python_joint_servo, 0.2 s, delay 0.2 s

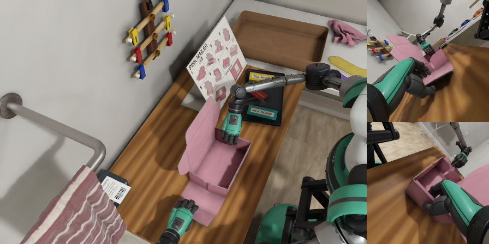R joints 54 47 -60 89 99 -72 -69, 459 -148 49, 0 1 -100, -14 99 1, 4, tips 15 38 124, 21 59 124, 4 55 125, -12 51 120, -28 56 109. L joints 49 30 -29 37 113 -100 -106, 507 226 43, -6 -61 -79, 6 79 -61, 33, tips 15 -23 124, 21 -71 126, 4 -71 125, -12 -72 122, -28 -74 109. Torso joints 294. Base. Camera 323 652 1195, 26 -56 -79, -93 -38 -4
right.servo_j([0.948, 0.825, -1.051, 1.557, 1.723, -1.263, -1.202])
right.gripper.move(0.004)
right.move_thumb(0.015, 0.038, 0.124)
right.move_index(0.021, 0.059, 0.124)
right.move_middle(0.004, 0.055, 0.125)
right.move_ring(-0.012, 0.051, 0.120)
right.move_little(-0.028, 0.056, 0.109)
left.servo_j([0.855, 0.527, -0.500, 0.642, 1.978, -1.740, -1.850])
left.gripper.move(0.033)
left.move_thumb(0.015, -0.023, 0.124)
left.move_index(0.021, -0.071, 0.126)
left.move_middle(0.004, -0.071, 0.125)
left.move_ring(-0.012, -0.072, 0.122)
left.move_little(-0.028, -0.074, 0.109)
torso.move(0.294)
base.move(0.000, 0.000, 0.000)

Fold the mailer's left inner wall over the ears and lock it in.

right.servo_j([0.944, 0.818, -1.055, 1.547, 1.720, -1.260, -1.208])
right.gripper.move(0.000)
right.move_thumb(0.014, 0.060, 0.115)
right.move_index(0.020, 0.046, 0.119)
right.move_middle(0.005, 0.050, 0.123)
right.move_ring(-0.011, 0.046, 0.118)
left.servo_j([0.853, 0.522, -0.500, 0.642, 1.976, -1.735, -1.851])
left.gripper.move(0.026)
left.move_thumb(0.015, -0.027, 0.124)
left.move_index(0.021, -0.065, 0.126)
left.move_middle(0.004, -0.067, 0.125)
left.move_ring(-0.012, -0.068, 0.122)
left.move_little(-0.028, -0.070, 0.109)
